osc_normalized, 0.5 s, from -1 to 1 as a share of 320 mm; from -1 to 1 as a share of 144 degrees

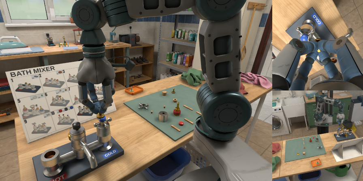R 379 294 217, -1 -1 -100, -44 90 -1, 2, tips 0 -8 158, 12 0 157, 0 13 158, -9 0 158. Base. Camera -80 326 478, 87 -28 -41, -30 -95 2

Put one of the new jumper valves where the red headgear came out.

[-0.045, 0.401, -0.041, 0.000, 0.000, 0.209, 1.00, 0.000, 0.000, 0.000, 0.000, 0.000, 0.000, 0.000, 0.000, 0.000, 0.000, 0.000, 0.000, 0.000, 0.000, 0.000]
